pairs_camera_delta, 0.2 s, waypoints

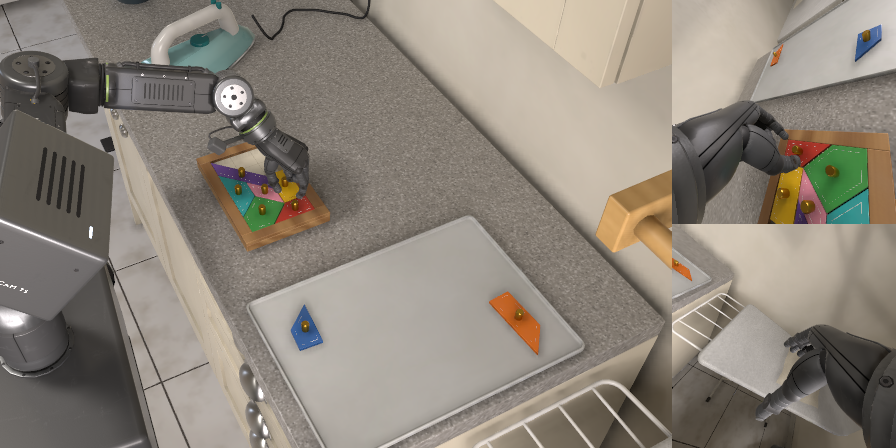R 219 319 730, 0 68 73, 93 -27 25, 81, tips 13 -10 103, 18 89 104, 3 90 105, -11 90 102, -24 88 86. L -81 -58 1354, 1 68 74, -94 -25 24, 16, tips 12 -19 105, 13 -59 105, 6 -37 61, -8 -35 54, -18 -33 49. Base. Camera 1937, 0 -68 -73

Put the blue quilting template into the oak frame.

R: position x=+0 y=+0 z=+0 rotation rx=+0.1 ry=+0.0 rz=+0.0 | L: position x=+10 y=+51 z=-49 rotation rx=-0.6 ry=+5.4 rz=+5.9 grip=+1 thumb thumb_x=+0 thumb_y=+0 thumb_z=+0 index index_x=+0 index_y=+0 index_z=+0 middle middle_x=+0 middle_y=+0 middle_z=+1 ring ring_x=+0 ring_y=+1 ring_z=+1 little little_x=+0 little_y=+0 little_z=+1 | base forward=+0 left=+0 turn_left=+0.0
